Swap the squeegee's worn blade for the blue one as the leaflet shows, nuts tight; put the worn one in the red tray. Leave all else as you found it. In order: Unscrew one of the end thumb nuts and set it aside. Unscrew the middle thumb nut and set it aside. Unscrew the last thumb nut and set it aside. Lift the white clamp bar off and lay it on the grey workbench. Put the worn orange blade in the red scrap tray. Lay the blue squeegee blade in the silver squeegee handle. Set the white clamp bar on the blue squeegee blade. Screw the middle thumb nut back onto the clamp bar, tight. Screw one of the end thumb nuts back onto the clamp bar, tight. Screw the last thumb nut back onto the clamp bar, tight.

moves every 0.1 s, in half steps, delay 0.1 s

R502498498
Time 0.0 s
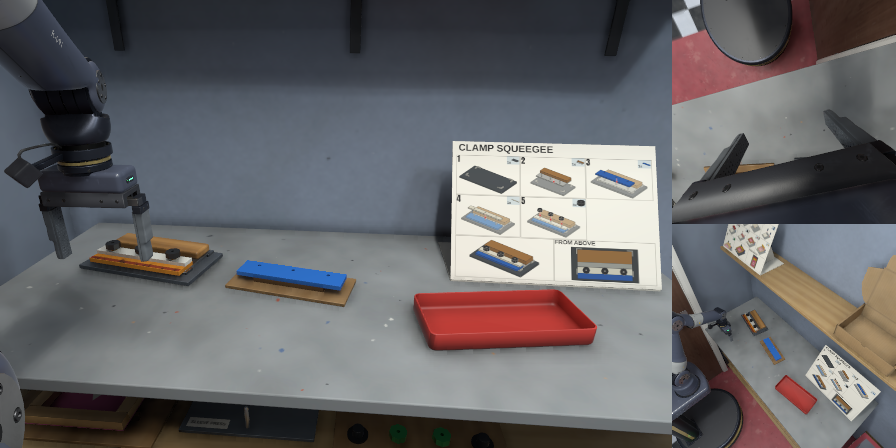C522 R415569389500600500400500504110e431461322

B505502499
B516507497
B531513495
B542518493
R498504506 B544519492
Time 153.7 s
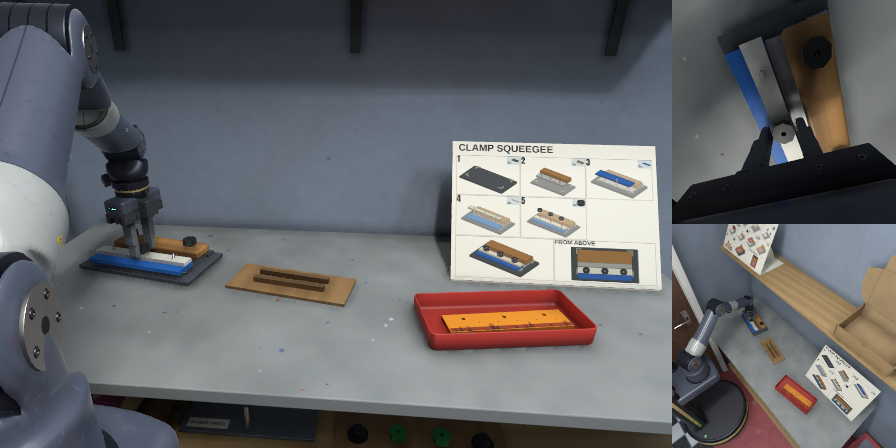C522 R394602460500600500519500598036e412499389

R500498498500380502500
R502498498500382502500
R502498498500380500500
R502498498500380500500
R502498498500382500500
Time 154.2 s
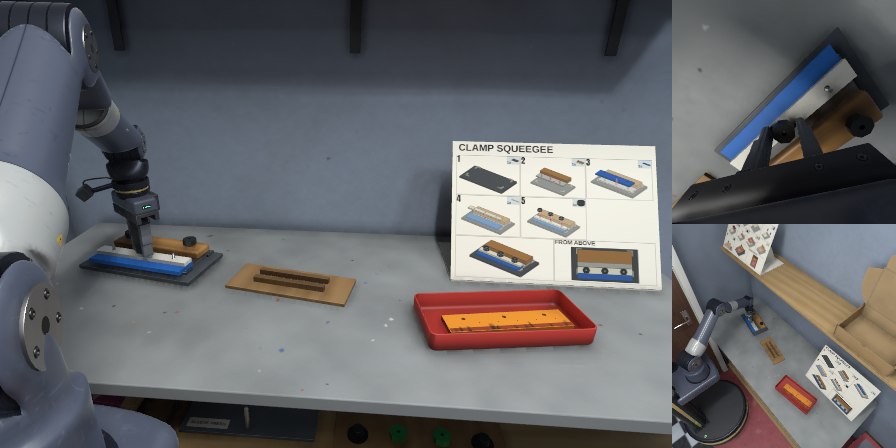C522 R394602460500600500419500559036e412499389

R502498498500382500500
R500498498500380500500
R500498498500378500500
R502498498500380500500
R502498498498380500500
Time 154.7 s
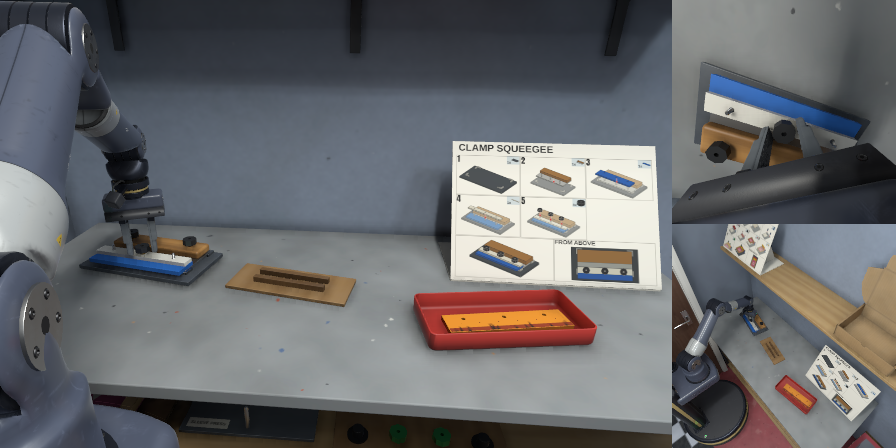C522 R394601460500600500411500454036e412499389

R502498498500382500500
R500498496500378500500
R502498496500380500500
R502498498500382500500
R502498498500382500500
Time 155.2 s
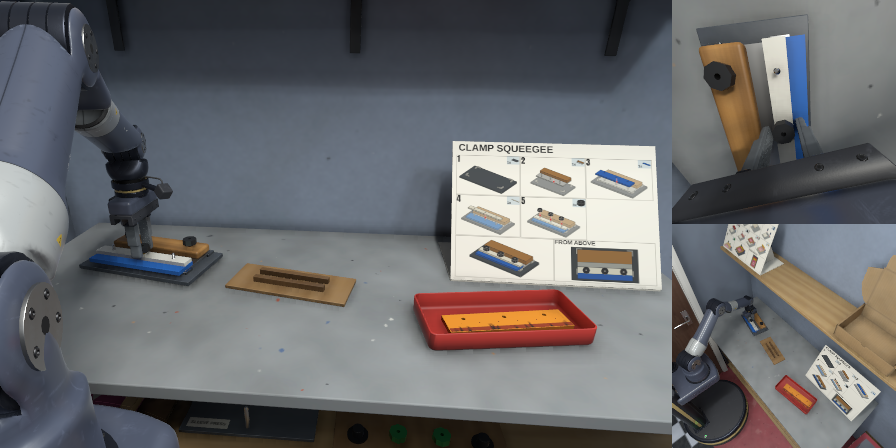C522 R394601459500600500504500400036e412499389

R500498498500380500500
R500498498500382500500
R502498498500382500500
R502498498500410500500
R502498498500442500489
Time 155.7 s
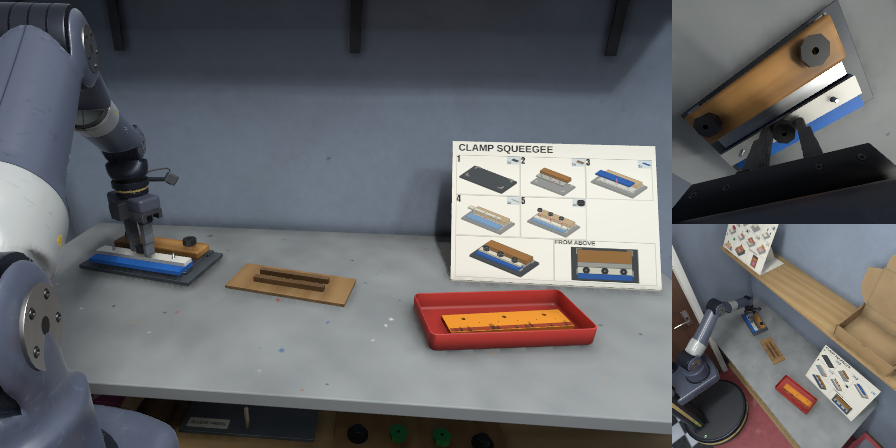C522 R394602459500600500591500458036e412499389

R502498498500472500500
R502498498500490500500
hold
R502498498500504500500
R502498498500540500495
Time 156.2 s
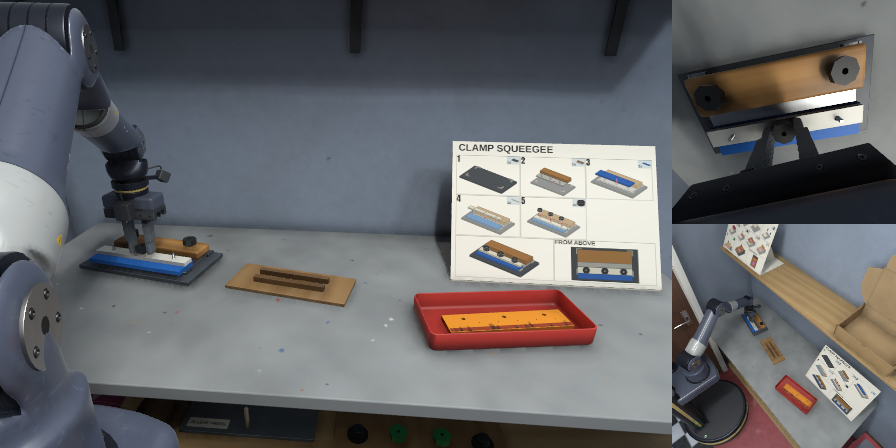C522 R394601459500600500599500485029e412499389

R502498498500588500500
R502498498500612500500
R502498498502620500500
R502498498502622500500
R502498498502618500500
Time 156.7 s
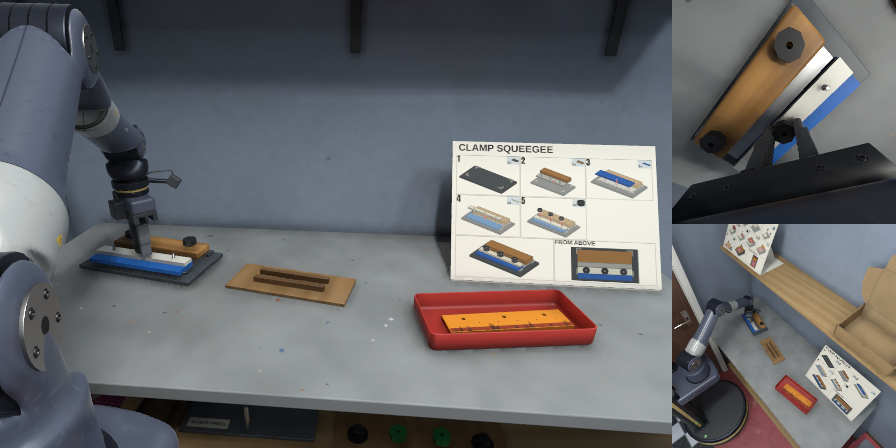C522 R394602459500600500561500420029e412499389

R502498498500620500500
R502498498500620500500
R502498498502620500500
R502498498502622500500
R502498498500620500500
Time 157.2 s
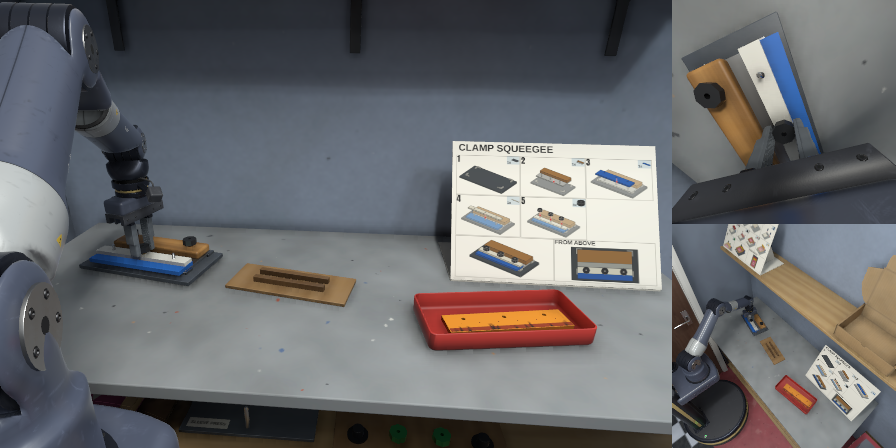C522 R394602459500600500456500410029e412499389

R502498498500618500500
R502498498500622500500
R502498498500622498500
R502498498500622498500
R502498498500620500500
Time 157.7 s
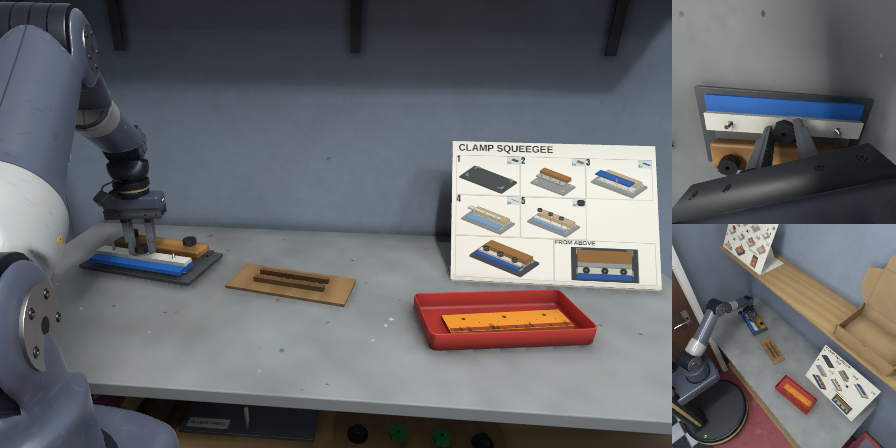C522 R394602459500600500400500501029e412499389

R502498498502618500500
R502498498500620498500
R502498498500622500500
R502498498500622500500
R502498498500620500500
